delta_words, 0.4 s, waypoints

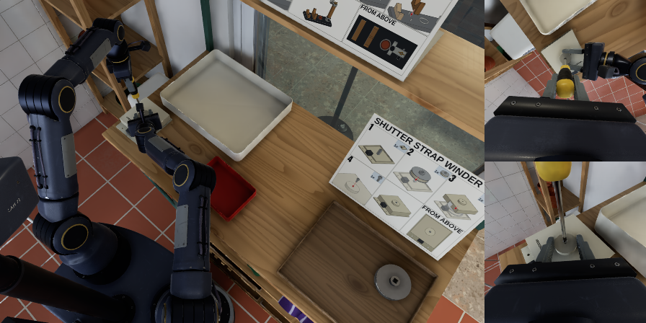R -379 1105 793, -29 50 82, 94 0 33, 44. L -380 934 797, 0 100 0, 22 0 -98, 28. Base. Camera 1157, 0 88 47, 100 0 0

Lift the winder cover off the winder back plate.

R close 10 L down 2 ccw 48 close 28 B500500500
